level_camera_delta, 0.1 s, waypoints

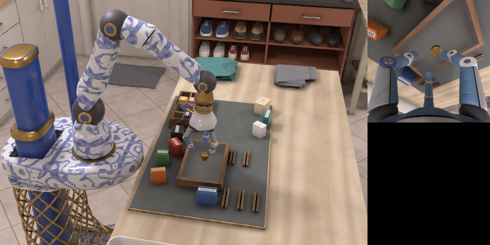R 65 918 1237, -1 100 0, 98 1 20, 51, tips 0 -33 147, 29 17 147, -29 17 146. Base. Camera 1038, 0 55 83, 100 0 0

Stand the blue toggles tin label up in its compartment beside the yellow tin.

R501500437500517500500t500500500i500500500m500500500 B500500500
